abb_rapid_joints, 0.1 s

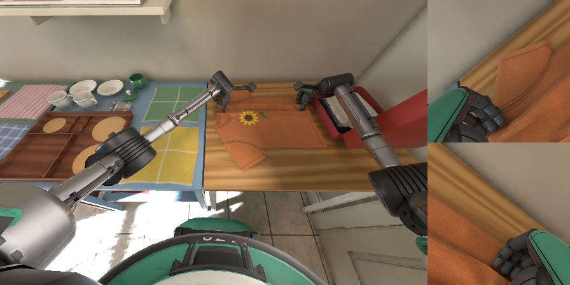R joints 49 35 -27 66 31 -59 13, 669 -371 795, 2 -8 -100, 100 -9 3, 32, tips 15 25 124, 21 72 125, 4 72 125, -12 72 122, -28 74 109. L joints 59 3 -53 63 12 -70 50, 648 -12 796, 2 -1 -100, -100 -4 -2, 32, tips 15 -25 124, 21 -72 125, 4 -72 125, -12 -72 122, -28 -74 109. Torso joints 228. Base. Head 3 49. Camera 136 5 1266, 55 3 -84, 5 -100 -1
T_ROB_R: MoveAbsJ [48.8,34.9,-26.8,66.3,30.8,-58.9,13.1], vmax, fine, tool0;
T_ROB_R: g_MoveTo 32.0;
T_ROB_R: Set_thumb [14.7,25.4,123.5];
T_ROB_R: Set_index [20.7,72.3,125.3];
T_ROB_R: Set_middle [4.1,72.4,125.2];
T_ROB_R: Set_ring [-12.4,71.9,121.8];
T_ROB_R: Set_little [-27.7,73.8,109.5];
T_ROB_L: MoveAbsJ [59.2,3.0,-53.2,63.1,12.1,-69.7,50.0], vmax, fine, tool0;
T_ROB_L: g_MoveTo 32.3;
T_ROB_L: Set_thumb [15.1,-25.1,124.1];
T_ROB_L: Set_index [20.8,-72.4,125.4];
T_ROB_L: Set_middle [4.2,-72.4,125.1];
T_ROB_L: Set_ring [-12.4,-72.1,121.8];
T_ROB_L: Set_little [-27.8,-73.7,109.4];
Set_torso [228.5];
Set_base [0.0,0.0,0.0];
Set_head [2.9,48.7];

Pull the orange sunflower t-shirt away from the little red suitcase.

T_ROB_R: MoveAbsJ [48.7,34.8,-26.9,65.8,30.7,-58.7,13.0], vmax, fine, tool0;
T_ROB_R: g_MoveTo 41.9;
T_ROB_R: Set_thumb [14.7,18.4,124.5];
T_ROB_R: Set_index [20.7,73.3,125.5];
T_ROB_R: Set_middle [4.2,72.7,125.2];
T_ROB_R: Set_ring [-12.4,70.0,121.8];
T_ROB_R: Set_little [-27.6,71.9,109.4];
T_ROB_L: MoveAbsJ [59.1,2.9,-53.3,62.4,12.0,-69.4,50.0], vmax, fine, tool0;
T_ROB_L: g_MoveTo 41.5;
T_ROB_L: Set_thumb [15.1,-19.7,124.5];
T_ROB_L: Set_index [20.8,-73.3,125.6];
T_ROB_L: Set_middle [4.2,-72.9,125.3];
T_ROB_L: Set_ring [-12.4,-70.2,121.8];
T_ROB_L: Set_little [-27.8,-72.0,109.4];
Set_head [2.8,48.7];
